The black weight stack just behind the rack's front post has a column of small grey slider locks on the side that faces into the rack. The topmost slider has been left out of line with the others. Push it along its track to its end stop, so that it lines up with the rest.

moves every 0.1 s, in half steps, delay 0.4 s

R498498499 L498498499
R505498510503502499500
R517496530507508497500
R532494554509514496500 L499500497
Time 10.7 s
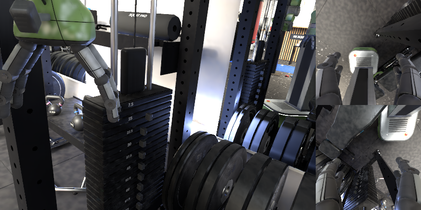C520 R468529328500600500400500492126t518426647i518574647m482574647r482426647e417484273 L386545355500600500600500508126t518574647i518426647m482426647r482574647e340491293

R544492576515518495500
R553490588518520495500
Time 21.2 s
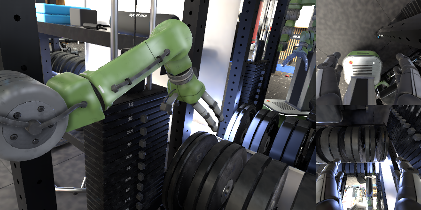C520 R531559400537582544424500565126t518426647i518574647m482574647r482426647e457528317 L386595355500600500600500508126t518574647i518426647m482426647r482574647e340541293

done
